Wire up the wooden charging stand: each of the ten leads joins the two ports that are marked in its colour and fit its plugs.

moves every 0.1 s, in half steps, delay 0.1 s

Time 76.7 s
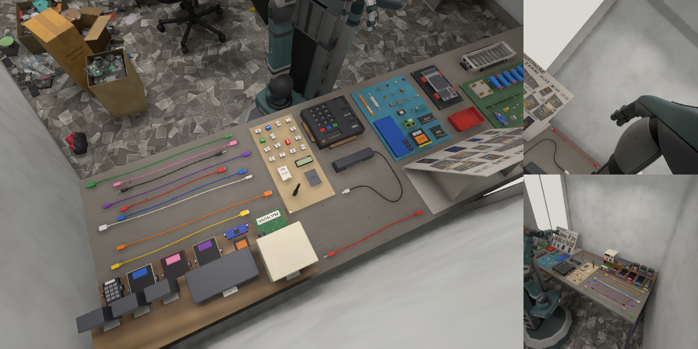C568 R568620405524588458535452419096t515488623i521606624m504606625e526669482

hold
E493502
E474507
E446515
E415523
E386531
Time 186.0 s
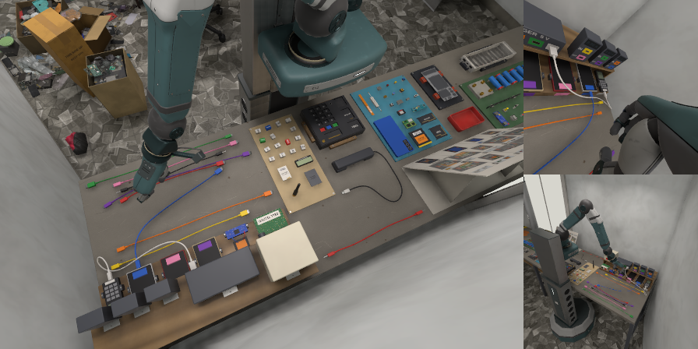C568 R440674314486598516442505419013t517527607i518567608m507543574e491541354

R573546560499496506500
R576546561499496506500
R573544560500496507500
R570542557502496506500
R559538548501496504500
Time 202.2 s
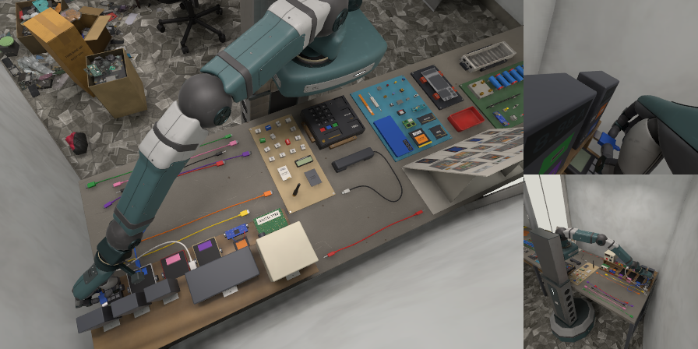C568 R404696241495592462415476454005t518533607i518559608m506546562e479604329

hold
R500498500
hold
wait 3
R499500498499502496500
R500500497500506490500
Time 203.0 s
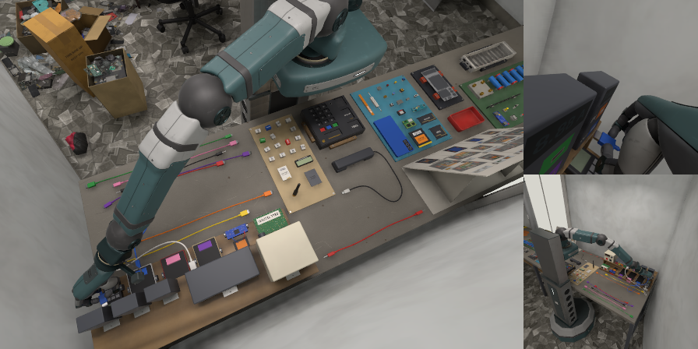C568 R404696241495592462414477454005t518533607i518559608m506546562e479604329

R502500499499508486500
R500498497498510484500
R500498497498512484500
R500498497498510487500
R500498500499508488500
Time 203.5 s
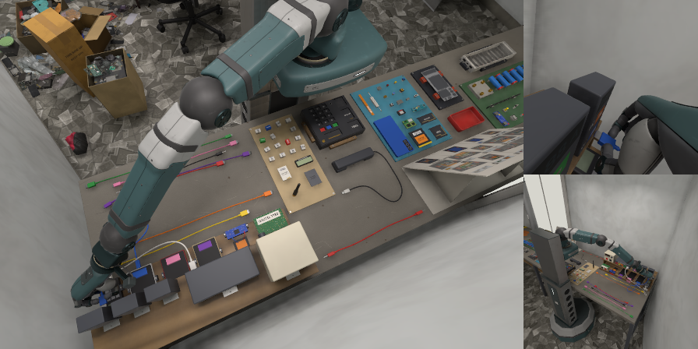C568 R404696240504592461408488462005t518533607i518559608m506546562e479606329

R500498500498506491500
R500500497
R502500493
R504500495
R504500495
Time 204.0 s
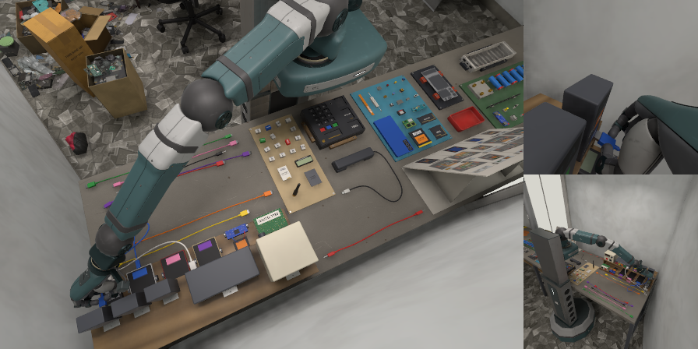C568 R405696239507591460406492466005t518533607i518559608m506546562e480608329

R504496492
R504494492t502511494i503488492
R504494492500500500500t503513493i503486491
R504494492t504516492i503484489
R504496492t504517491i502482488
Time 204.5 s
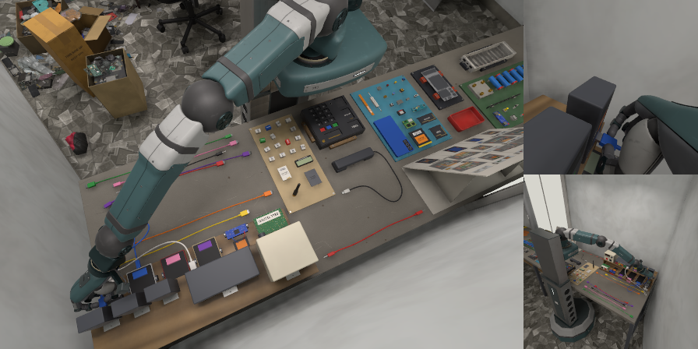C568 R405695238508591460406493465005t516533606i520559608m506546562e480608329

Rt505520488i504481486
Rt505522486i505479485
hold
hold
hold
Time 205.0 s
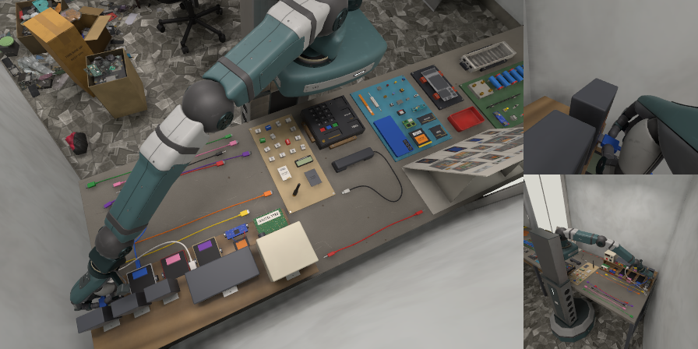C568 R406695238508591460406493465005t517533607i518559608m506546562e480608328

hold
hold
R502498496498498504500
R502498496496498508500
R502498496496496508500
R504498495496496508500
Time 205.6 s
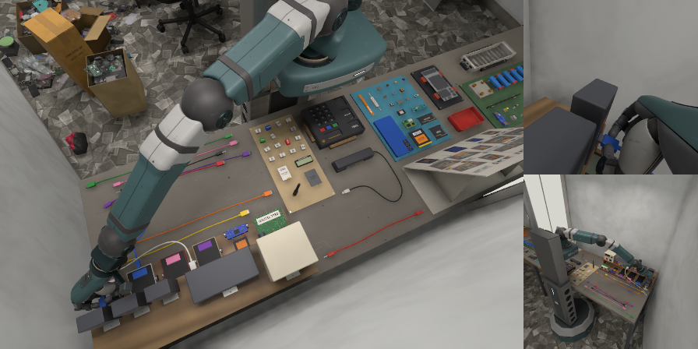C568 R406695238505591458407489464005t517533607i518559608m506546562e480606328

R502498493496496508500
R502498493496496508500
R502498493498498507500
hold
hold
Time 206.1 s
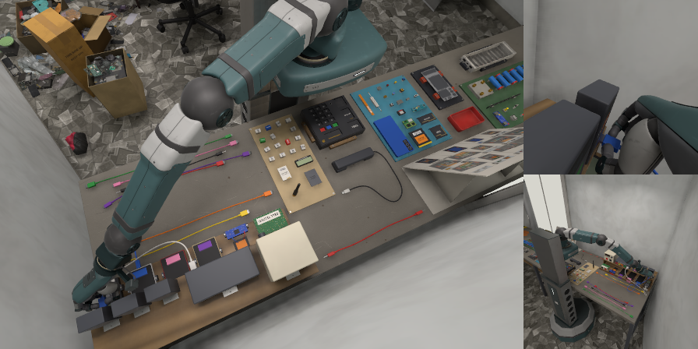C568 R406694237501590456409483463005t518533607i518559608m506546562e480605328

hold
hold
hold
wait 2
R501498494
R498498491
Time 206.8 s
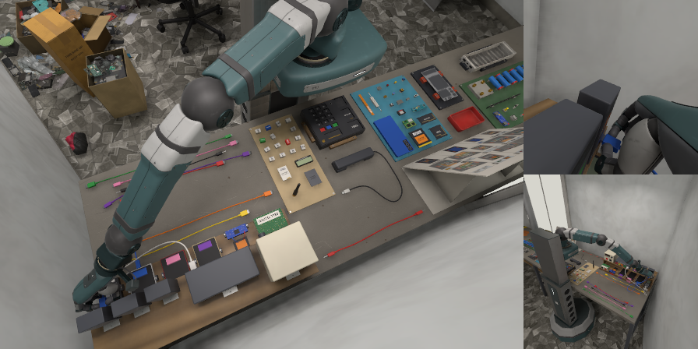C568 R406695237501590456409483463004t518533607i518558608m506546562e480605328

hold
R500496493498500501500
hold
hold
hold
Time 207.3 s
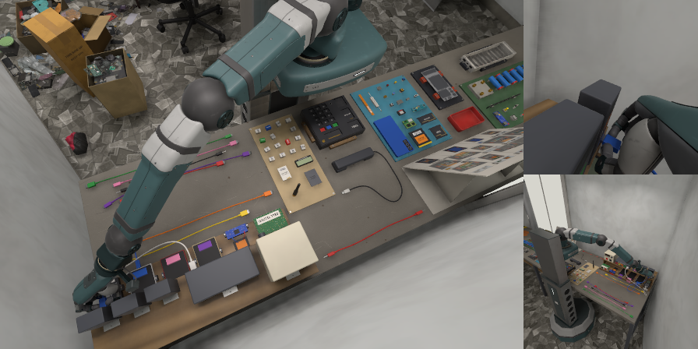C568 R406695237501589455409483463004t518533607i518558608m506546562e480606328

hold
hold
hold
Rt503522487i504481486
R499496496t501511494i502490494
R500496497t500499500i500499500
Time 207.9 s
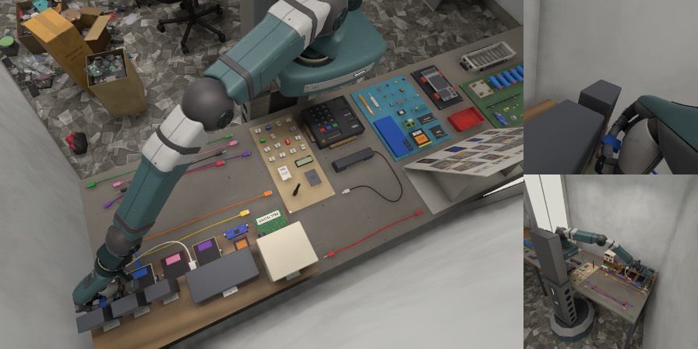C568 R406695237501589455409483463004t518533607i518558608m506546562e480606328

R502496499t500497500i499502500
Rt500495502i499504500
R500496500t500496500
R496494505i500503500
R492492516t500500499i500503500m500499504
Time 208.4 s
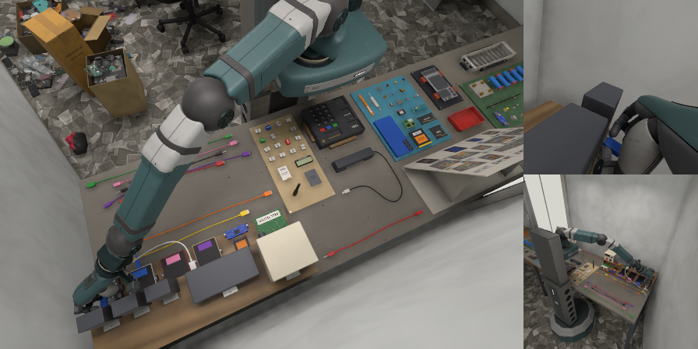C568 R406694237501589455409483463011t518528607i518563608m506546562e480604328

R491496524501502502500t500501499m500498507
R488504527m500498507
R490508523503502500500m500499507
R495506514m500500505
hold
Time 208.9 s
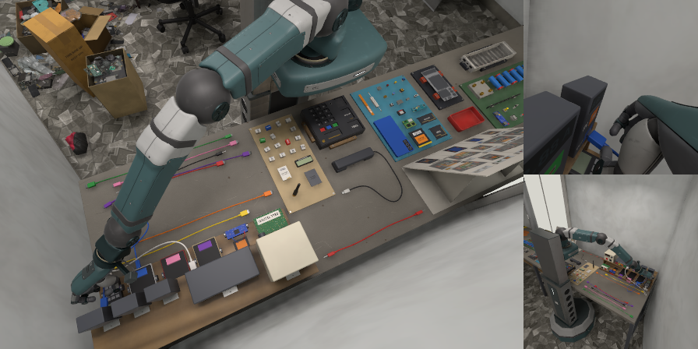C568 R404694242500590456408482464011t518529607i518565608m506543572e479601329

Rm500500502
hold
Rt500505500i500495500m500500501
R504504502
R507508502i501495500
Ri501494500
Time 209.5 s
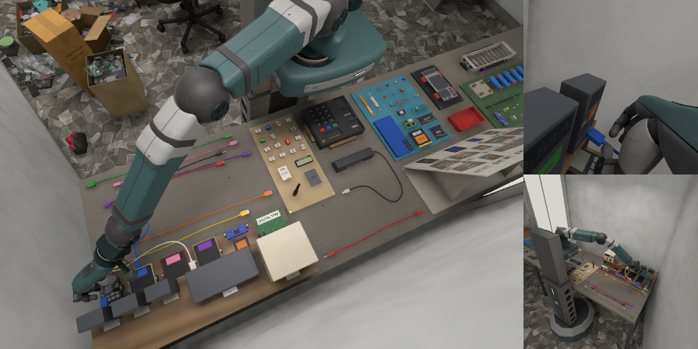C568 R404695243500590456408482464004t518533607i518561608m506543574e479601329

R501502502t500501500i501495500
Rt500502500i501495500
Rt500503500i501494500
Rt500503500
Rt500503500
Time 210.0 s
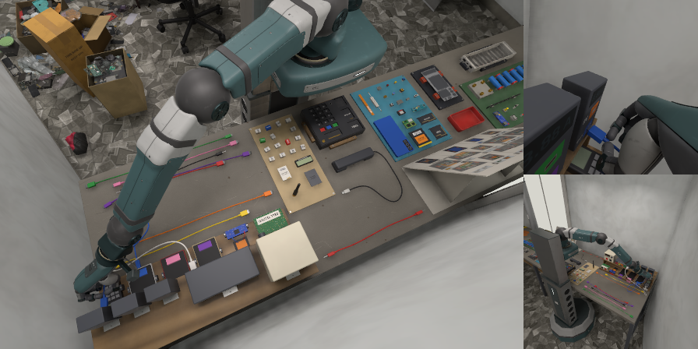C568 R405695243500590456408482464000t518536607i520553609m506544574e479601329

Rt500499499i500499499
Rt500503498i500495497m500500499
R498498494t500504498m500500498
R496494491t500504498
R497494490
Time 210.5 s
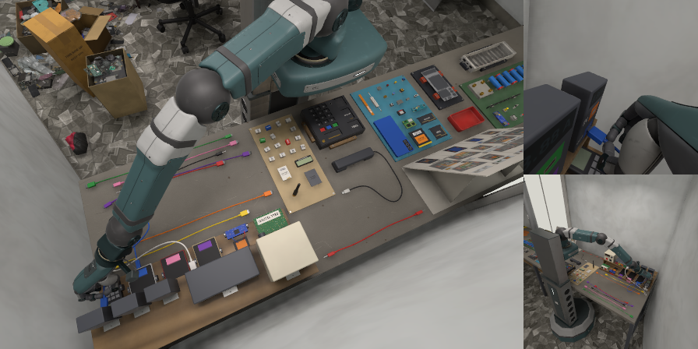C568 R404695243500590456408483464000t517536606i519551608m506544572e479602329

R502498489t501504498i501496498m500500499
R503500488498498501500t502505498i501495497m500500499
R505500486m500500498
R507500482
R510500480500498500500t502506497i501494496
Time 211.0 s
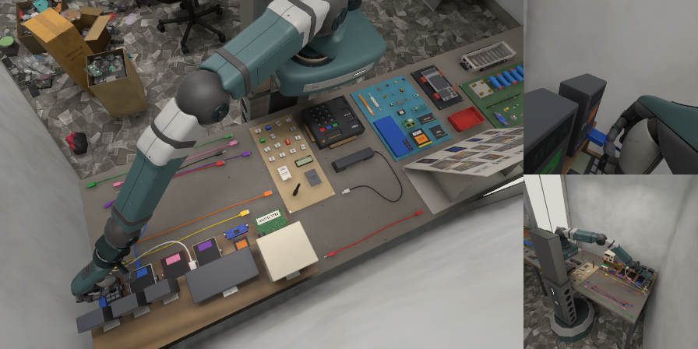C568 R403695242500590456408482464000t516536606i519551608m506544570e479603329

hold
Rt502507497i502492496m500500499
hold
Rt502508497
R507500490t502508496i502491495m500500499
R505500494t502504498i501496497m500500501
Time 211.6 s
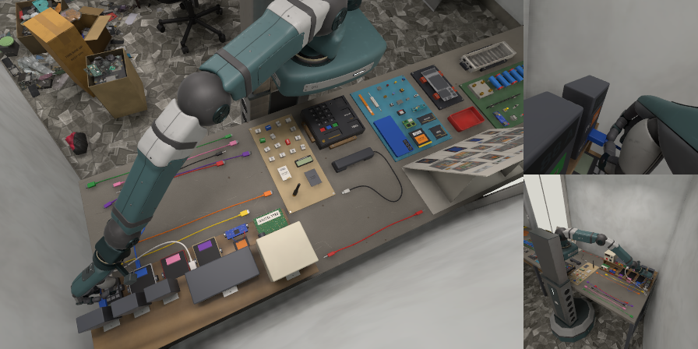C568 R404695241500590455408483464000t516537606i519552608m506544569e479603329

R503498500t502497501i500505499m500500502
R503498500t501493501i498511500m500500505
R501498502501500502500t501491502i499512500m500499503
Rt501490503i499511501m500500502
R496496501t501495501i499508501m500500501
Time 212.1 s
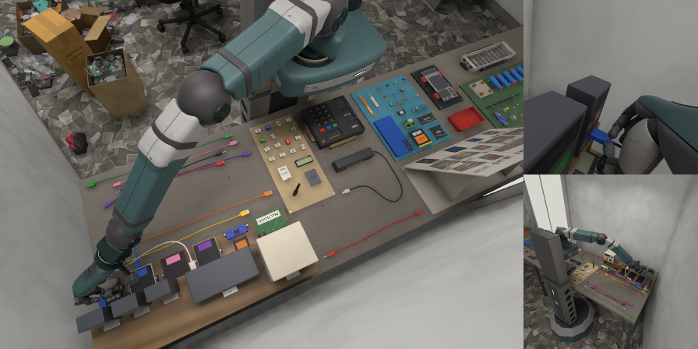C568 R405694241500590456409482464007t517531607i518563607m506543573e479602329

R491478514500502500500t500499499i500502500
R487456532500506500500i500498500
R485454556500508497500
R483464575501512494500t500501500
R484482585500514493500
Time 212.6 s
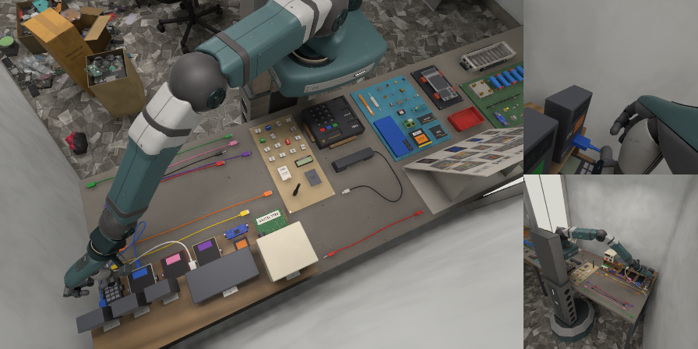C568 R402686250499590456407483468011t518529606i518565608m506543574e477587333

R484498592498516494500
R486512595498516494500
R486520595500516493500
R486522595500516493500
R486522595500518493500
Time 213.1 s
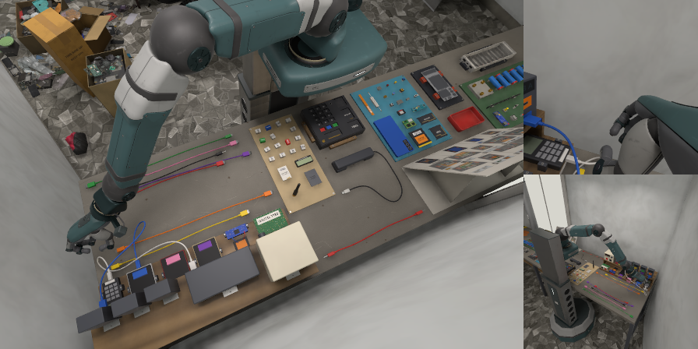C568 R397688275497589455402488484010t518529606i518565608m506543574e472578342

R486522595498518494500
R486524595498518494500
R486524598498518494500
R485522596498518494500
R486522595498520494500
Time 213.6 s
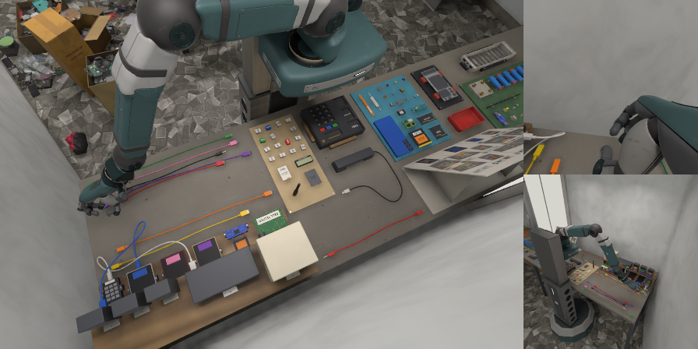C568 R394694301494589454400494501010t518529606i518565608m506543574e466576352

R486522595498520494500
R487520592499518496500
R488520587499518496500
R490518577498516497500
R492514563498514497500
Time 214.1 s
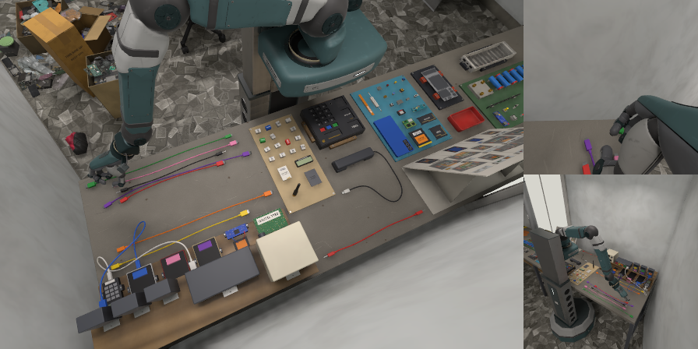C568 R391700325490588453402498519010t518529606i518565608m506543574e462577362

R496510538
R496504515
R498500504500500500500
hold
hold
